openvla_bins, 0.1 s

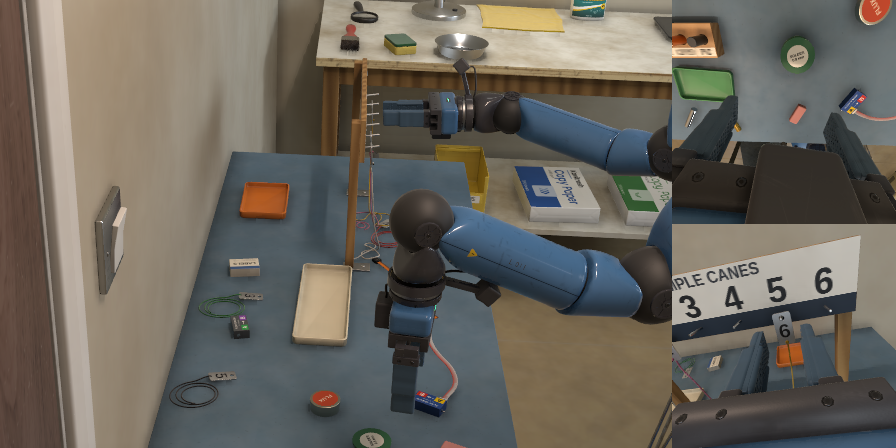R 99 -205 2020, -100 0 3, 3 -45 89, 36. L 91 195 1378, -4 89 45, 18 -44 88, 94. Base. Camera 1737, 4 -89 -45

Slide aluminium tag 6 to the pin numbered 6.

123 128 128 128 128 128 96 128 128 128 128 128 128 255 128 128 128
